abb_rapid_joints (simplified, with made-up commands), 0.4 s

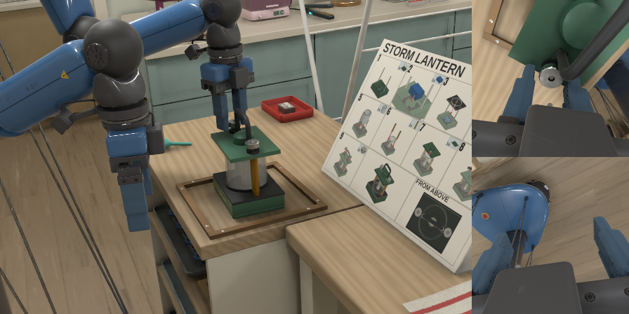R joints 27 -13 128 0 -114 -27, 312 -334 160, 1 0 -100, 0 -100 0, 94. L joints -28 15 93 0 -108 -29, 473 7 145, 0 0 -100, -84 -55 0, 35. Torso joints 841. Base. Camera 404 -1068 539, 6 91 -40, 99 -10 -8
T_ROB_R: MoveAbsJ [27.1,-13.1,128.0,0.0,-114.3,-27.3], v10, fine, tool0;
T_ROB_R: g_MoveTo 94.0;
T_ROB_L: MoveAbsJ [-28.1,15.3,92.9,-0.2,-108.2,-28.8], v10, fine, tool0;
T_ROB_L: g_MoveTo 34.8;
Set_torso [840.7];
Set_base [0.0,0.0,0.0];

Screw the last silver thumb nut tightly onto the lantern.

T_ROB_L: MoveAbsJ [-28.6,15.2,93.0,-0.3,-108.2,-1.2], v10, fine, tool0;
T_ROB_L: g_MoveTo 14.8;
Set_base [0.0,-0.1,0.0];
